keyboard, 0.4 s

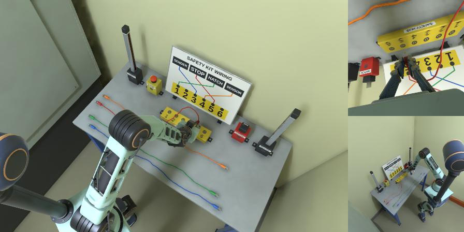R 126 1154 555, 37 72 58, -85 0 53, 13. Base. Camera 2088, 1 89 46, 100 -1 0

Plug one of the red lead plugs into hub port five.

> d2 f21 s1 i1 x12
